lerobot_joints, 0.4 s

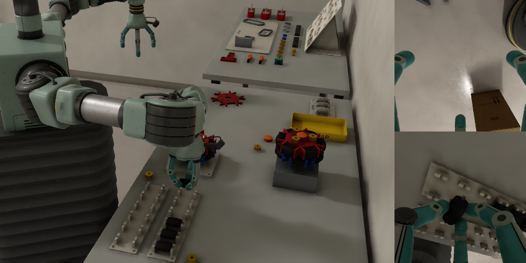R joints 104 51 -117 126 -116 88 -8, 381 -249 909, -5 -3 -100, -57 -82 5, 22, tips 0 -26 148, 13 8 148, -13 9 148. L joints 111 82 -105 81 -127 118 -140, 397 608 1000, 0 0 -100, -16 -99 0, 133, tips 0 75 147, 64 -37 147, -65 -37 146. Torso joints 364. Base. Camera 118 -1229 1651, 25 83 -50, 96 -27 2
{"right_j1.pos": 103.9, "right_j2.pos": 51.5, "right_j3.pos": -117.3, "right_j4.pos": 126.2, "right_j5.pos": -116.1, "right_j6.pos": 88.2, "right_j7.pos": -8.4, "right_grip.pos": 15, "right_thumb_x.pos": 0.0, "right_thumb_y.pos": -25.8, "right_thumb_z.pos": 147.6, "right_index_x.pos": 13.0, "right_index_y.pos": 8.5, "right_index_z.pos": 148.4, "right_middle_x.pos": -13.1, "right_middle_y.pos": 8.6, "right_middle_z.pos": 148.5, "left_j1.pos": 110.7, "left_j2.pos": 81.9, "left_j3.pos": -105.2, "left_j4.pos": 81.3, "left_j5.pos": -127.5, "left_j6.pos": 117.6, "left_j7.pos": -139.7, "left_grip.pos": 94, "left_thumb_x.pos": 0.0, "left_thumb_y.pos": 74.8, "left_thumb_z.pos": 146.7, "left_index_x.pos": 64.3, "left_index_y.pos": -37.3, "left_index_z.pos": 146.6, "left_middle_x.pos": -64.9, "left_middle_y.pos": -37.2, "left_middle_z.pos": 146.3, "t1.pos": 363.7, "forward.pos": 0.0, "left.pos": 0.0, "turn_left.pos": 0.0}

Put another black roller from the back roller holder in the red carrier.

{"right_j1.pos": 104.2, "right_j2.pos": 24.5, "right_j3.pos": -110.6, "right_j4.pos": 99.0, "right_j5.pos": -102.3, "right_j6.pos": 100.4, "right_j7.pos": -4.4, "right_grip.pos": 5, "right_thumb_x.pos": 0.0, "right_thumb_y.pos": -12.8, "right_thumb_z.pos": 142.4, "right_index_x.pos": 7.1, "right_index_y.pos": 0.7, "right_index_z.pos": 144.6, "right_middle_x.pos": -7.2, "right_middle_y.pos": 0.7, "right_middle_z.pos": 144.8, "left_j1.pos": 110.9, "left_j2.pos": 82.1, "left_j3.pos": -105.2, "left_j4.pos": 81.6, "left_j5.pos": -127.6, "left_j6.pos": 117.8, "left_j7.pos": -139.7, "left_grip.pos": 94, "left_thumb_x.pos": 0.0, "left_thumb_y.pos": 74.7, "left_thumb_z.pos": 146.7, "left_index_x.pos": 64.4, "left_index_y.pos": -37.5, "left_index_z.pos": 146.5, "left_middle_x.pos": -65.0, "left_middle_y.pos": -37.7, "left_middle_z.pos": 146.2, "t1.pos": 363.7, "forward.pos": 0.1, "left.pos": 0.2, "turn_left.pos": 0.0}
